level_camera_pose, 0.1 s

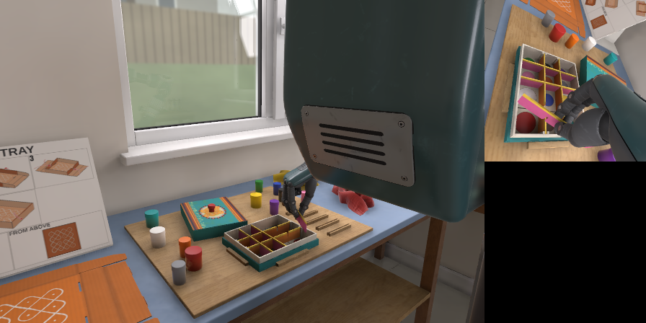R 140 338 748, -5 100 -2, -98 -6 -18, 0, tips 15 41 125, 24 54 126, 7 53 126, -10 41 58, -22 41 52. Base. Camera 422, 0 26 97, 100 1 0
R535585437495600498402494482000t500500500i500500500m500500500r500500500l500500500 B500500500

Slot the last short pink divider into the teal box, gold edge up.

R527585435494600497411493454000t500510497i499496499m499495498r500501499
